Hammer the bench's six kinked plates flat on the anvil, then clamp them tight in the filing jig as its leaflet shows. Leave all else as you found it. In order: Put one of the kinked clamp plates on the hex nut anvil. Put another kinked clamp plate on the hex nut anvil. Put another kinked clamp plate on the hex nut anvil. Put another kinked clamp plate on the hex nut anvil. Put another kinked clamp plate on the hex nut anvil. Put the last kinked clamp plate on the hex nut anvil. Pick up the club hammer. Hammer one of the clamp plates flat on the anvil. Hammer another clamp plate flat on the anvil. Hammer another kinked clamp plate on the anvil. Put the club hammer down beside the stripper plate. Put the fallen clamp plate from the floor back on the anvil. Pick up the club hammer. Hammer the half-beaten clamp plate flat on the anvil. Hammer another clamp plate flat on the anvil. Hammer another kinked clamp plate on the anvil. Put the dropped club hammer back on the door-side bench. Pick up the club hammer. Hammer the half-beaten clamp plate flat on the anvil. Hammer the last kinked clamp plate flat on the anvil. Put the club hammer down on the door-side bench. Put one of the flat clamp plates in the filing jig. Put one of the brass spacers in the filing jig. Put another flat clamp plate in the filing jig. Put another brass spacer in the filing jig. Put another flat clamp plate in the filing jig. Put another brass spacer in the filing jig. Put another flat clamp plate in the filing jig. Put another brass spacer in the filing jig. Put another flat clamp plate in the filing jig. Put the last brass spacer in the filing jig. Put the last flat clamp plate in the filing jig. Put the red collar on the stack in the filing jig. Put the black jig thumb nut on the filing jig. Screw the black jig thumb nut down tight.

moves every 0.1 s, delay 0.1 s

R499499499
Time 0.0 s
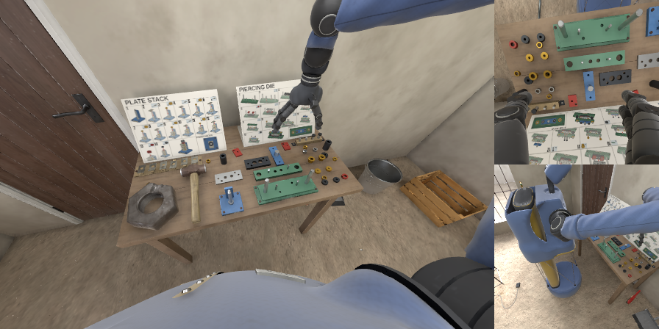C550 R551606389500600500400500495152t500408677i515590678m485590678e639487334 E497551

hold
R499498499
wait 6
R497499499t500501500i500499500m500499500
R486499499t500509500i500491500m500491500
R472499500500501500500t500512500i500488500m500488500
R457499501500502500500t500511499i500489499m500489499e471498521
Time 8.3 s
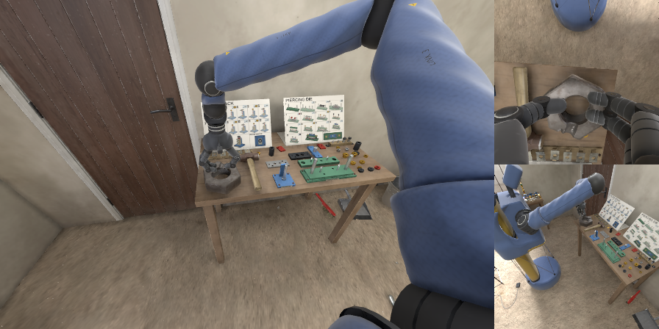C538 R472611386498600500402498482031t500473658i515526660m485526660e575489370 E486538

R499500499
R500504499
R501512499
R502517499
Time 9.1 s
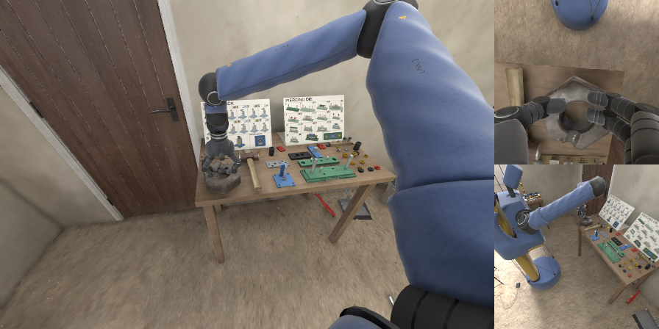C538 R473619386498600500402498483031t500473658i515526660m485526660e576494372 E486538

hold
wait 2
R497506496500501500500
R496512493
R496514493e494508504
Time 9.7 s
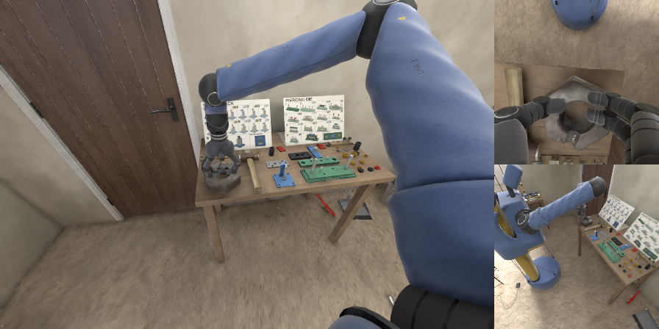C538 R473621385498600500401498483031t500473658i515526660m485526660e574496373 E486538

R497510495
R498505496
hold
hold
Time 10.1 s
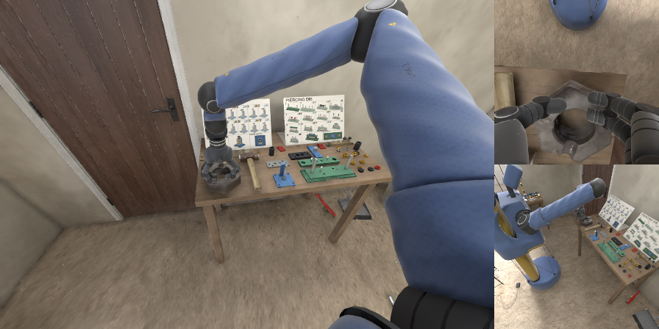C538 R472624384498600500401498483031t500473658i515526660m485526660e573497374 E486538

hold
R499500499
R499501499
R499502499
R499502499
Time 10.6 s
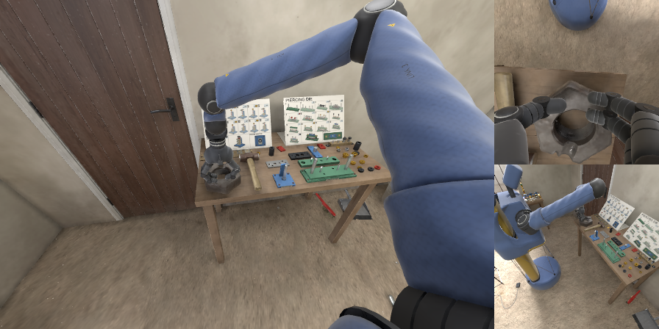C538 R472625384498600500401498483031t500473658i515526660m485526660e573497374 E486538

R500503498
R500503498
R499503499
R499502499
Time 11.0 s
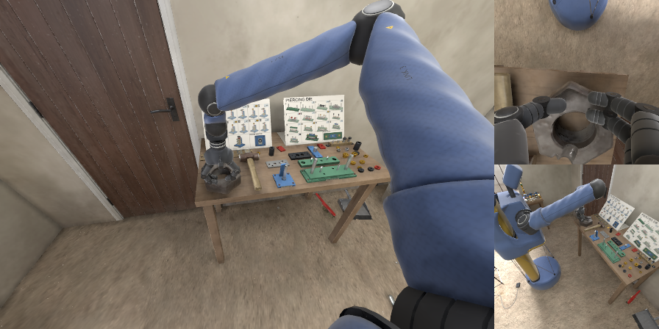C538 R472627384498600500401498483031t500473658i515526660m485526660e573498375 E486538

R499502499
R500502499
R500502499
R500502499
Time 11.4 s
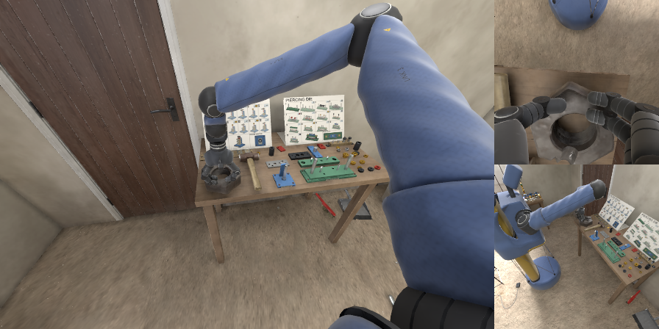C538 R472628384498600500401498483031t500473658i515526660m485526660e573499375 E486538

R499502499
R499502499
R499502499
R499503499
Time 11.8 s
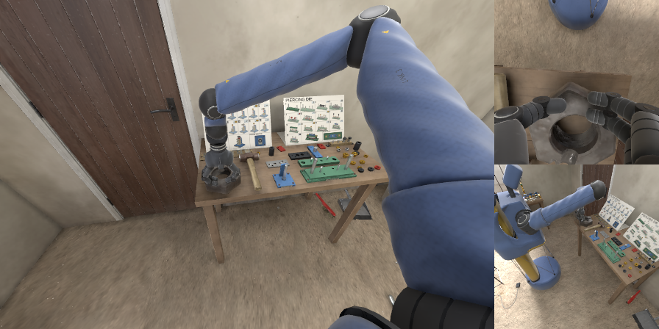C538 R472629384498600500401498483031t500473658i515526660m485526660e573500375 E486538

R499499499
Rt500500501
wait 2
R499499498
hold
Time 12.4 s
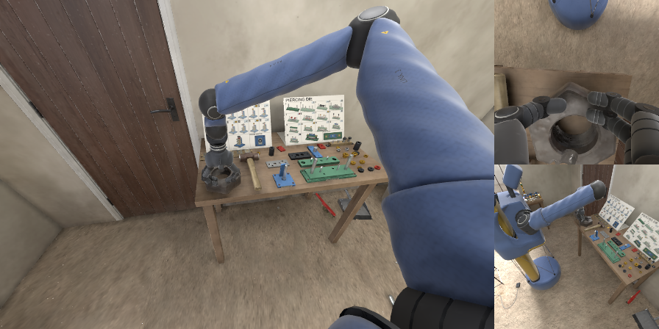C538 R472629384498600500401498483031t500473658i515526660m485526660e572500375 E486538

R499496499
R498483500
R496473506
R487476523e490490497
R479488541e477498502
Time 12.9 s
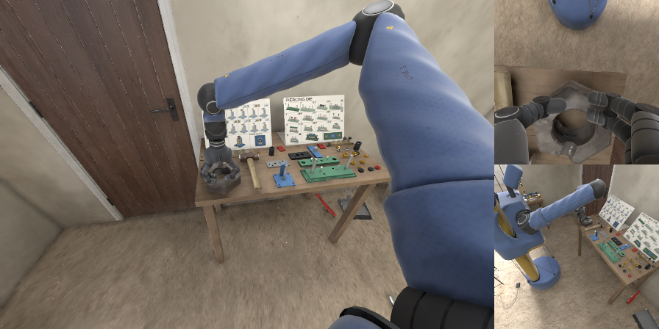C538 R471622386498600500401498483031t500473659i515526660m485526660e572496374 E486538

R474496550e469504505
R474499552e467508506
R474499551e465510506
R474498550e463510505
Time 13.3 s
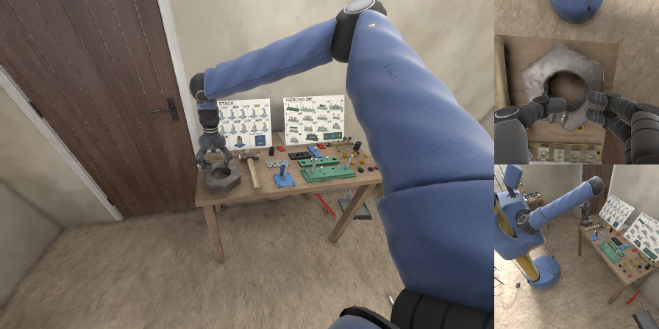C538 R461621407499600498401498483031t500473659i515526660m485526660e558498376 E486538

R474497550e460509503
R474498551e457512503
R474499551e454514502
R475500551502499500500e451517501
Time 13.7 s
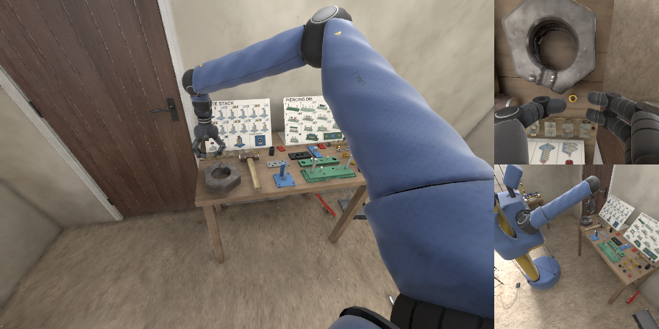C538 R450620428499600498401498483031t500473659i515526660m485526660e540502376 E486538

R476502547e450519499
R479506541
R485515529
R492523516
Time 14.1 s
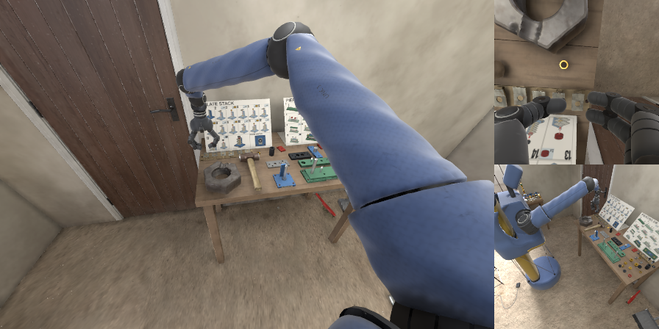C538 R441624448499600498402498482031t500473659i515526660m485526660e522510376 E486538

R497524506
R499517500
R499508498
hold
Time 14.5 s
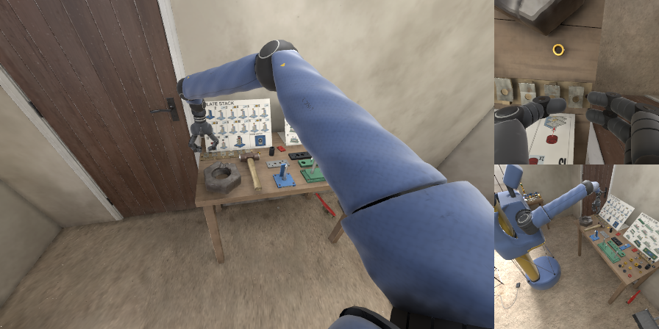C538 R440631450499600499402499482031t500473659i515526660m485526660e520515377 E486538

hold
R500499499
hold
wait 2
R500508500500501500500
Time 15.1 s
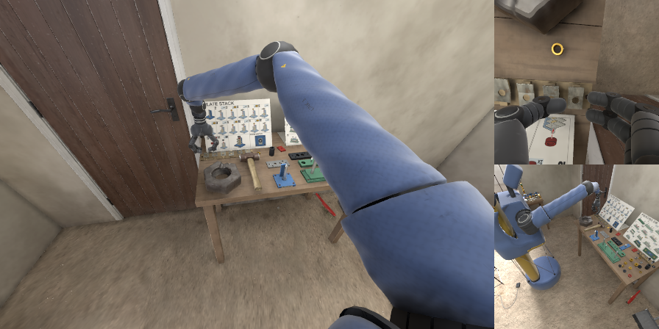C538 R440632450499600500402499482031t500473659i515526660m485526660e521515377 E486538

R500517501
R500520502
R500513502
R500506500
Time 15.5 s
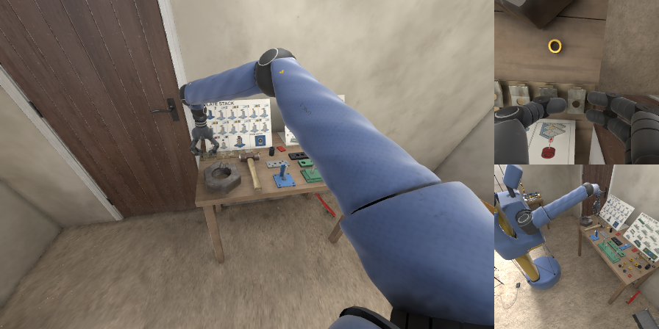C538 R440639451499600499401499483031t500473659i515526660m485526660e520521378 E486538

hold
hold
Rt500504500i500496500m500496500
Rt500505500i500495500m500495500
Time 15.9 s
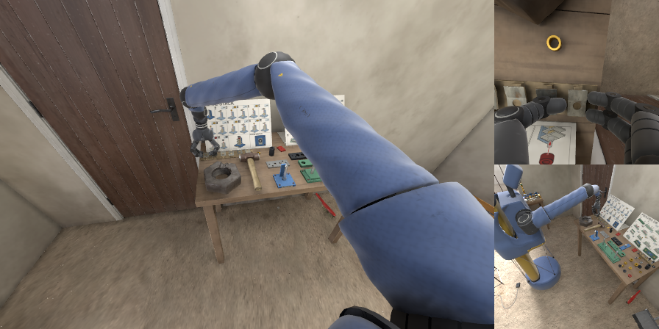C538 R440639451499600500401499483030t500473659i515526660m485526660e520521378 E486538

Ri500495500m500495500
Rt500503500i500495500m500495500
Rt500499499i500499499m500499499
Rt500502498i500498499m500498499
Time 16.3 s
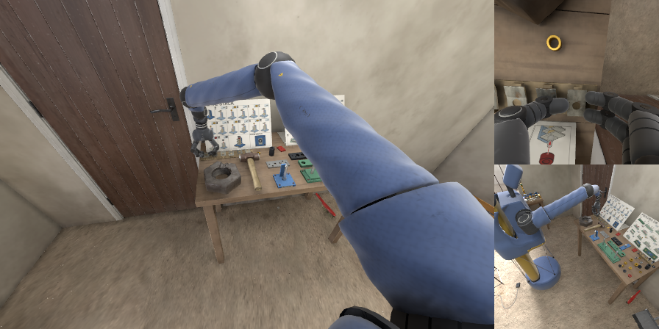C538 R440639451498600500401498483023t500476659i515522661m485522661e520521378 E486538

hold
Rt500504498i500498499m500498499
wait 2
Rm500497499
hold
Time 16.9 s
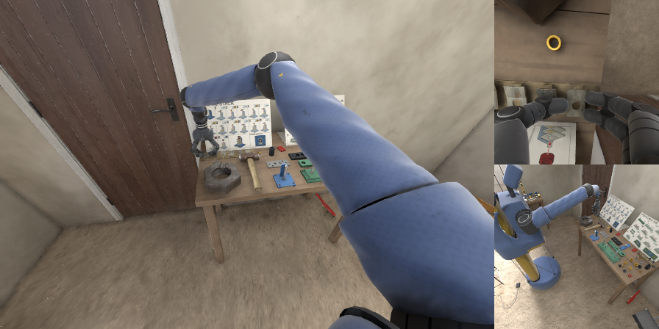C538 R440639451498600500401498483023t500476658i515522660m485522660e520521378 E486538

hold
R500483498500499501500e497493498
R500466497500495501500e499480494
R502452489501483500500
R505453477500470500500e512466492
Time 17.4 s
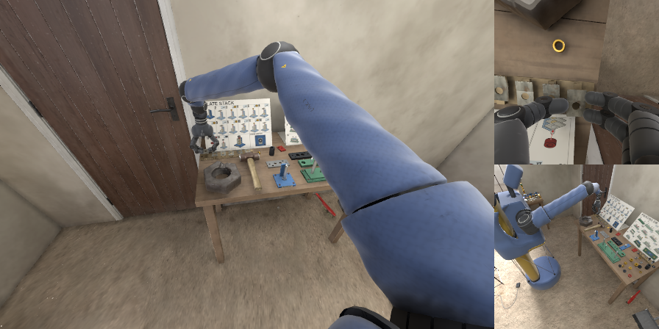C538 R440628449498600500404498473023t500476658i515522660m485522660e522511376 E486538

R511468461500463500500e527470496
R515488446500461500500
R516500439500461499500
R515500439499463499500
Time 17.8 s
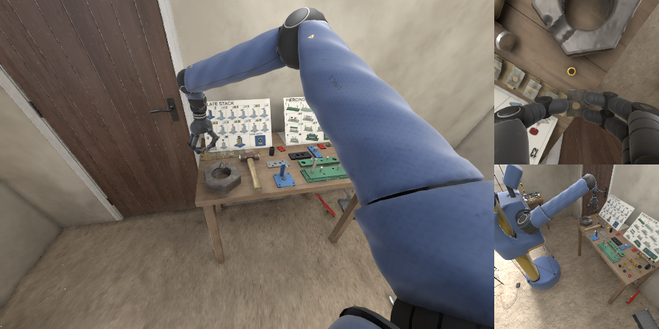C538 R446621430498600500432499427023t500476658i515522660m485522660e536498374 E486538

R514501440499467499500e524479493
R513502447499474500500e520484494
R510509459499482500500e514494498
R506515473499490500500
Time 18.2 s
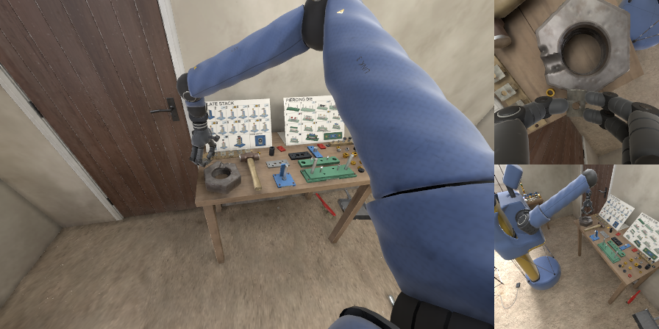C538 R451623408499600500466499406023t500476658i515522660m485522660e546490372 E486538

R502518487499496500500
R500516495
R499509498499500500500
hold
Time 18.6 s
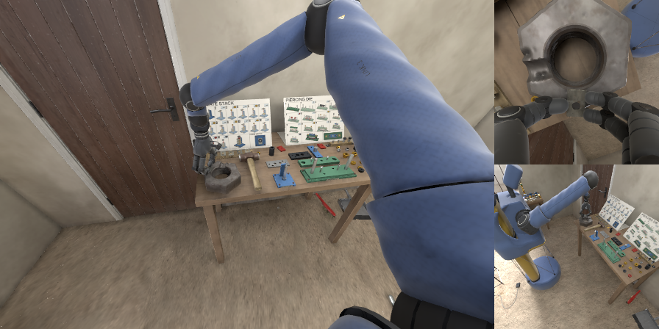C538 R452629406499600499468498405023t500476658i515522660m485522660e546493373 E486538

hold
R500499499
hold
hold
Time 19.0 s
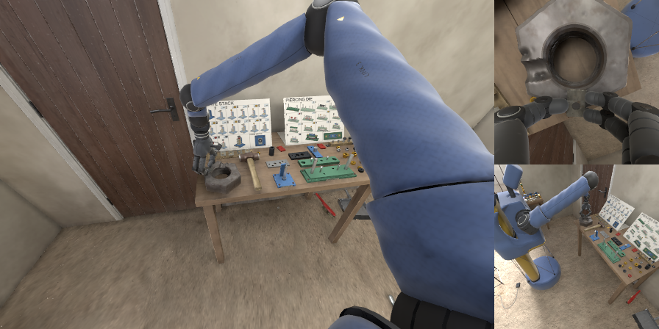C538 R452629406499600498468498405023t500476658i515522660m485522660e546493373 E486538

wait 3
Rt500502500i500499500m500498500
Rt500501500i500499500m500499500
Rt500498500i500502500m500502500
Rt500497500i500503500m500503500
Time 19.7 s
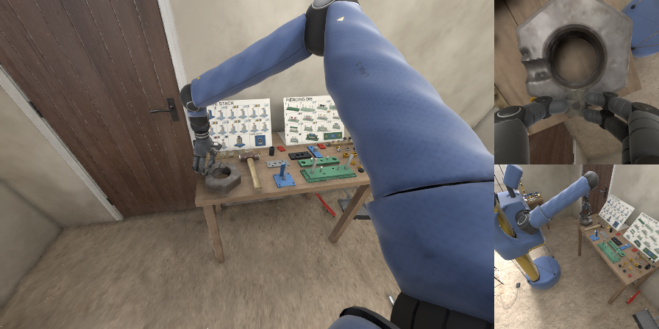C538 R452629406499600498468498405023t500476659i515522660m485522660e546493373 E486538

Rt500496500i500504500m500504500
Rt500498500m500503500
hold
hold
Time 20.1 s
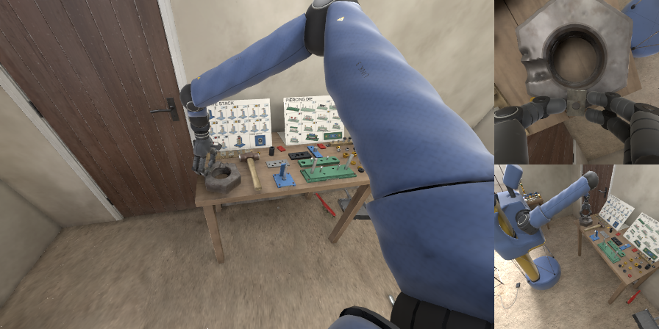C538 R452629406499600498468498405031t500472659i515526660m485526661e546493373 E486538

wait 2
R499491500
R499478502
R500473514500507500500
R500481533500518500500e493502501
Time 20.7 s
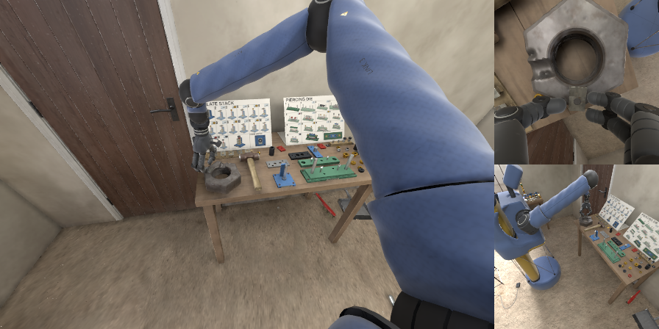C538 R452622408498600499465498406031t500472659i515526660m485526661e547490372 E486538

R500493550500531499500
R498498557500540499500
R499499559500545499500
R500498559501546500500e479530511
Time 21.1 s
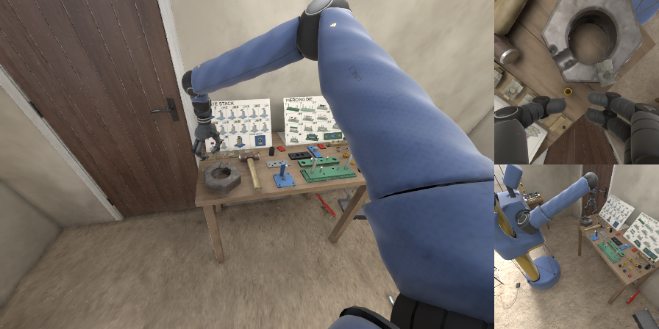C538 R452621434499600498417498444031t500472659i515526660m485526661e542499375 E486538

R500500553501541500500
R500502544501532499500
R500509533501521499500
R499518521502510499500
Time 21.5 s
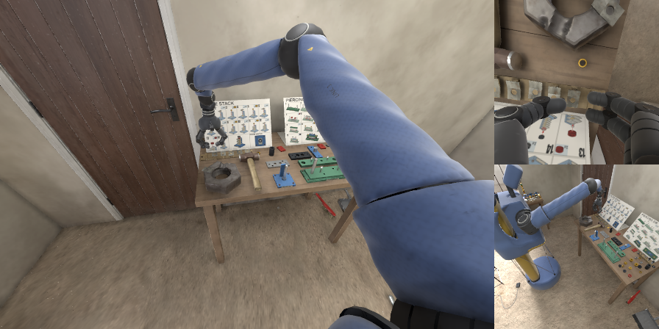C538 R452623452499600499402498481031t500472659i515526660m485526661e533509378 E486538

R500523511502504500500
R500522503
R500515499
hold
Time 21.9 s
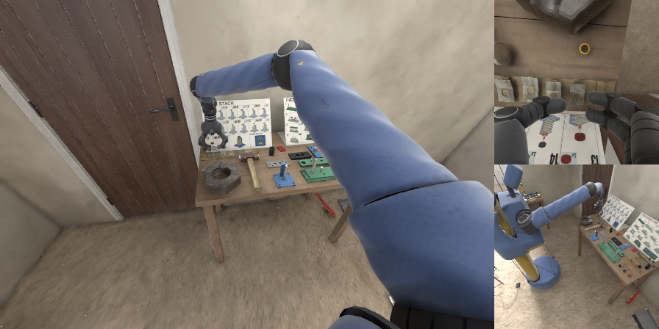C538 R452631453498600500401498483031t500472659i515526660m485526661e532516380 E486538

hold
hold
hold
hold
R499509499
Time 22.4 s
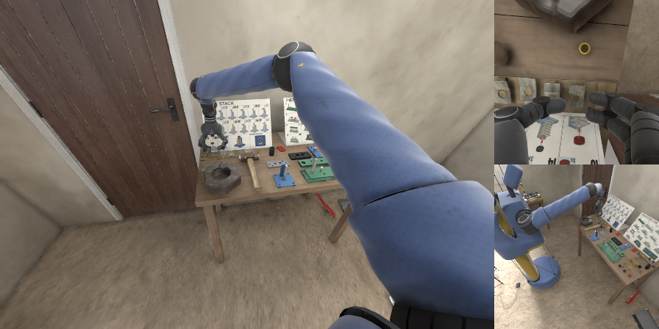C538 R452632453498600500402498483031t500472659i515526660m485526661e532516380 E486538

R499517499e492515503
R499519499499501500500e492514502
R499513499e494512502
R499506498
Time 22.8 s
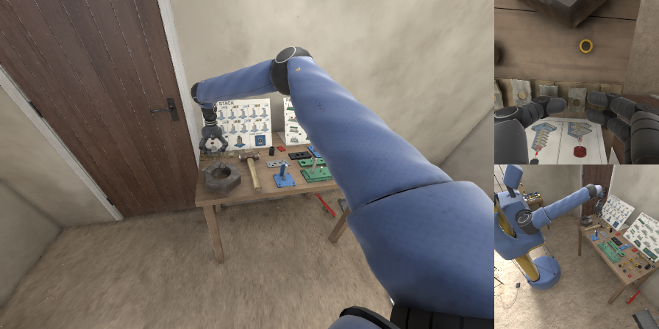C538 R452639453498600499401498484031t500472659i515526660m485526661e531520380 E486538

hold
hold
hold
hold
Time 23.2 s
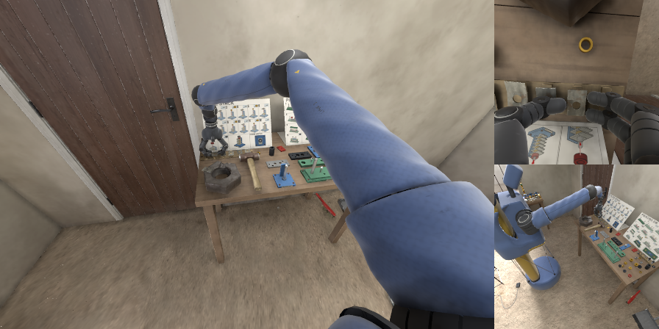C538 R452639453498600499401498484031t500472659i515526660m485526661e531520381 E486538

hold
hold
hold
Rt500507500i500495500m500494500
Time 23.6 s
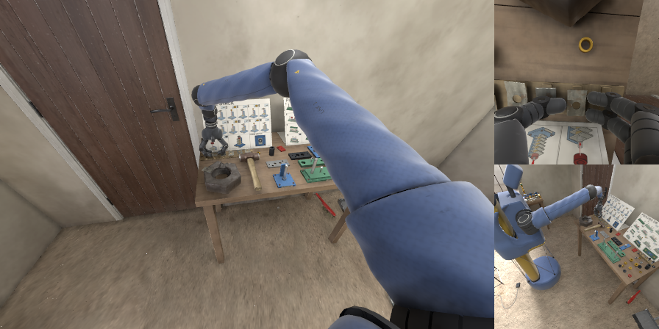C538 R452639453498600499401498484031t500472659i515526660m485526661e531520381 E486538

hold
Ri500495500
Rt500499499i500499500m500499499
Rt500501498i500499499m500497498
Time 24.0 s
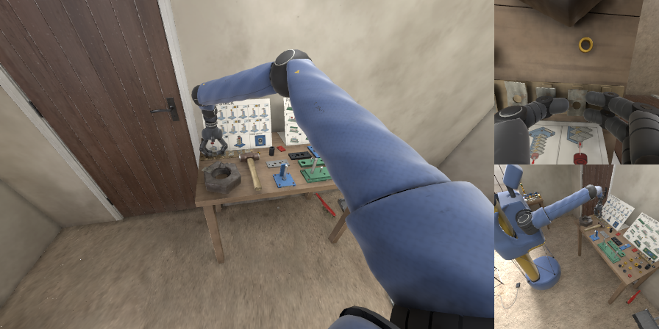C538 R452639453498600499401498484023t500476660i515522660m485522661e531520381 E486538

Rt500502498i500498499
hold
Rt500503499m500497499
hold
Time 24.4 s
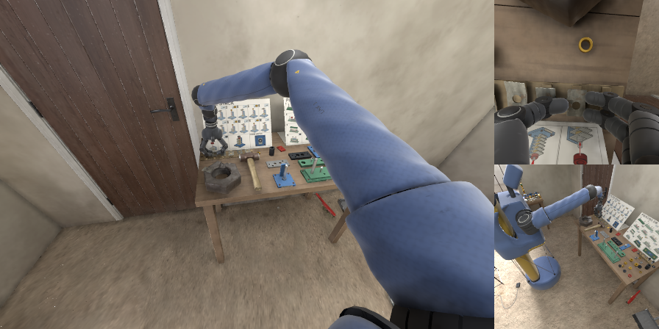C538 R452639453498600499401498484023t500476659i515522660m485522660e531520381 E486538

hold
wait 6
R499485498501498500500
R499470497501495500500
R500456494500483500500
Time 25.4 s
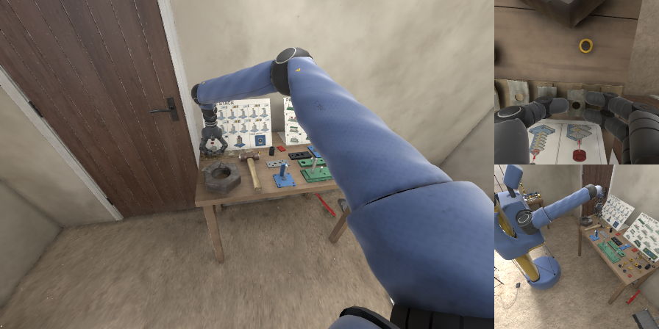C538 R452634453498600500402498481023t500476659i515522660m485522660e532516380 E486538

R500453487500469499500
R500466471500459499500
R501483455500456499500e517475493
R502495447500454500500
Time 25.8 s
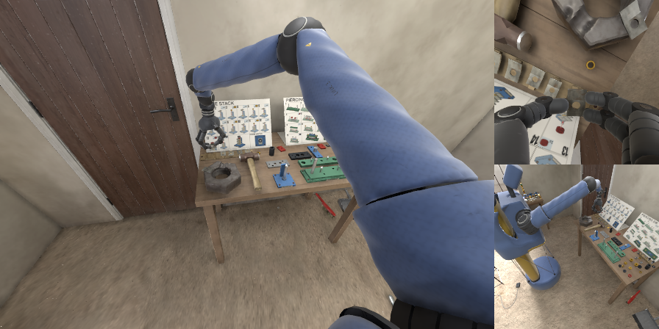C538 R452620440499600500431499428023t500476659i515522660m485522660e537502376 E486538

R502499447499453500500
R502500446499453499500
R501500446499453499500e508475489
R502500443499454500500e507476489
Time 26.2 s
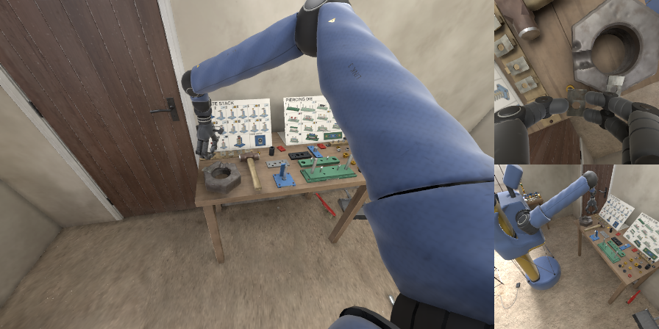C538 R453621420500600499485500401023t500476659i515522660m485522660e543491371 E486538

R502501442499456500500e513489495
R502502445499462500500e513496499
R502503451499470500500
R501508465499481500500
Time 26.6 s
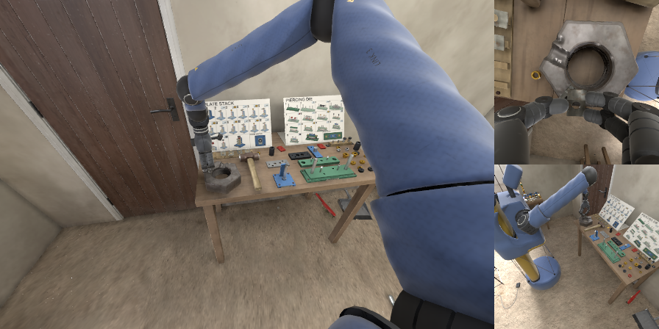C538 R454622398501600500539499408023t500476659i515522660m485522660e548485369 E486538

R499515478499491500500
R499517490499497500500
R499515496
R500508499
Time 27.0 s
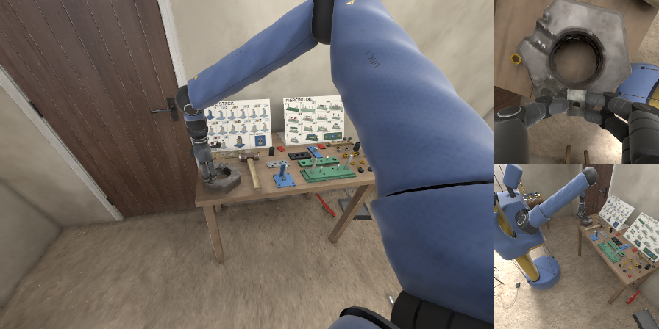C538 R454629393501600499547499412023t500476659i515522660m485522660e547488371 E486538

hold
hold
Rt500502499i500499500m500498500
Rt500500499i500499500m500500501
Rt500498500i500502500m500502500
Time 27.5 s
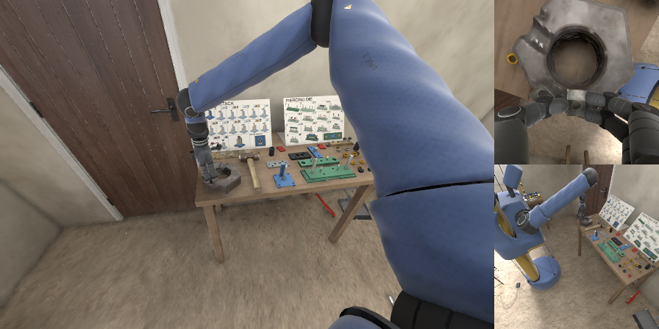C538 R454629393501600499547499412023t500476659i515522660m485522661e547489371 E486538

Rt500497500i500503500m500503500
Rt500497500i500504500m500504499
hold
Rm500502500
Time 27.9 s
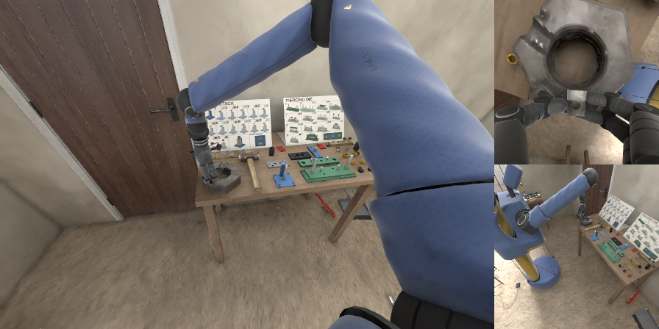C538 R454629393501600499547499412029t500473659i515525660m485525660e547489371 E486538

Rm500501500
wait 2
R499491500
R500478502
R501473510500506500500e503489494
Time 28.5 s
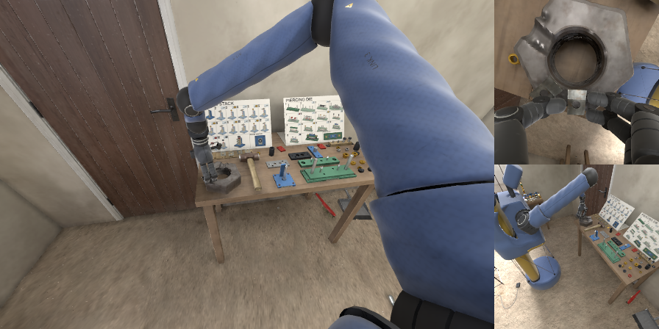C538 R455626393501600499547499412031t500472658i515526660m485526660e548487370 E486538

R503482524500516499500
R505492538500527499500
R507498546500537500500
R508499547500542500500e504523512
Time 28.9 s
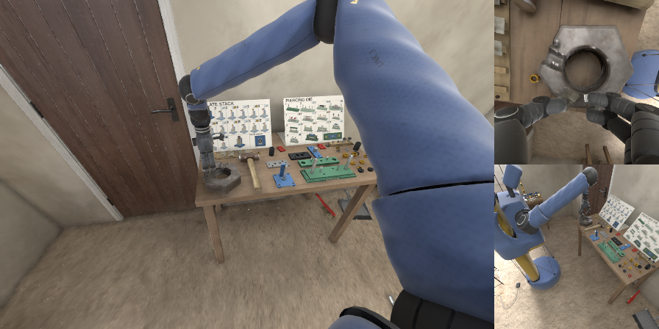C538 R457621407501600498513498401031t500472658i515526660m485526660e550489371 E486538

R507499545500545500500e501523511
R506498541501544500500
R506498539501544499500
R506498540501544499500
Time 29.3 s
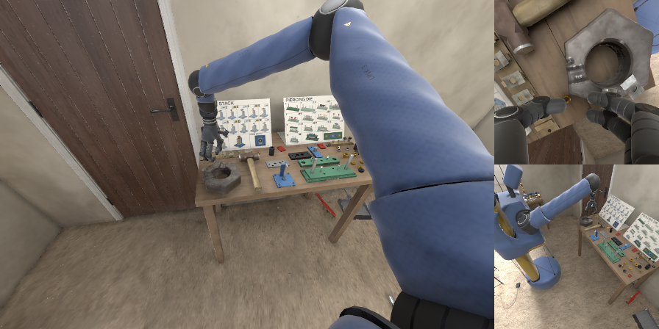C538 R460621426499600498451498413031t500472658i515526660m485526660e551498375 E486538

R506499542501544500500e493522509
R506499543501543500500
R506498544501540500500
R506500540501534499500
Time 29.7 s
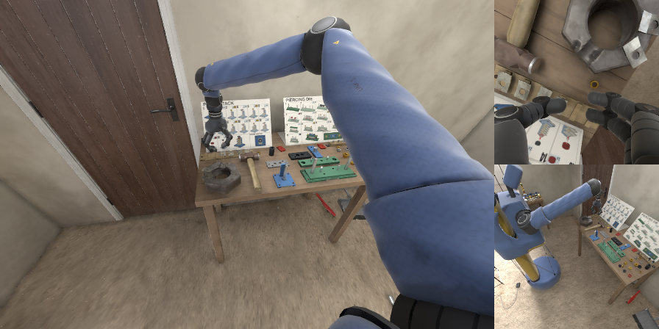C538 R462621444498600498409498458031t500472658i515526660m485526660e548507379 E486538

R505503531501525499500
R503510520501515500500
R501519513501507500500
R501523507
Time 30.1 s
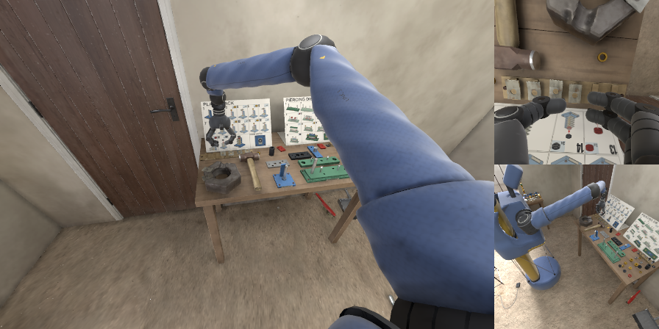C538 R464627455498600499401498484031t500472658i515526660m485526660e543515381 E486538

R499520502
R500513500
R500505499
hold
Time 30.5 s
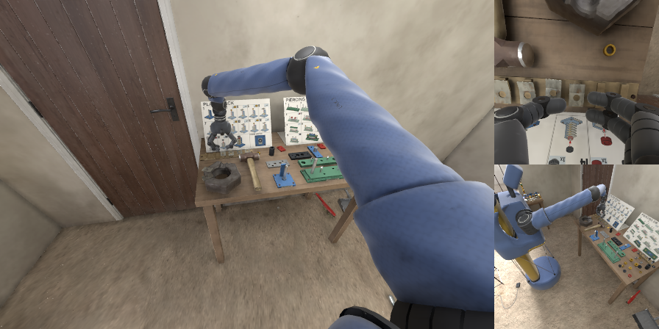C538 R464632456499600499401498483031t500472658i515526660m485526660e543519382 E486538

hold
hold
hold
R499507498e496506501
R498516497501500500500e496510502
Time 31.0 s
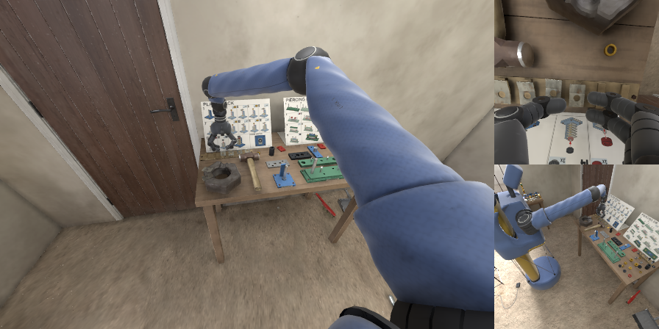C538 R464633456498600499401498483031t500472658i515526660m485526660e543519382 E486538

R498518497
R499513498
R500506498
hold
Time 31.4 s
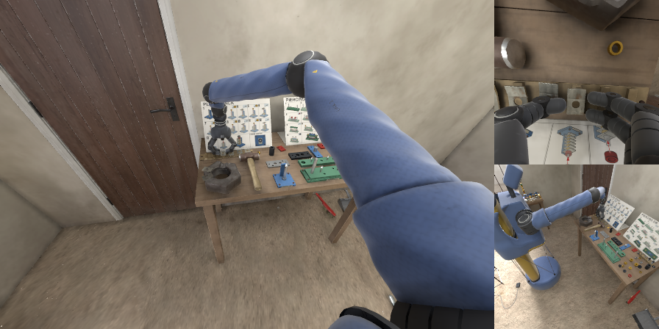C538 R464639455499600500401499483031t500472658i515526660m485526660e543522383 E486538

hold
R499498499
hold
hold
